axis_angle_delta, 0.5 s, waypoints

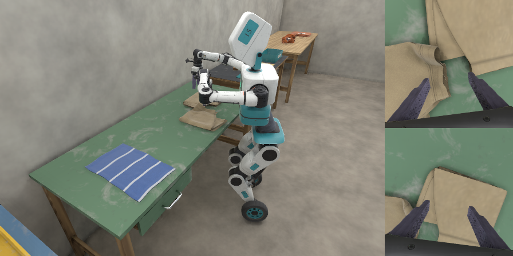R 482 -305 969, 7 -4 -100, -26 -96 2, 85. L 379 -164 899, -7 -30 -95, -40 -86 31, 85. Base. Camera 254 1509 1681, 12 -84 -52, -99 -13 -2

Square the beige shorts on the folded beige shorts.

right position: 6.2 19.1 -3.7; rotation: -0.29 0.34 -0.89 7.3
left position: -1.4 15.6 1.3; rotation: 0.98 -0.18 -0.03 7.3
base: 0.0 0.0 0.0
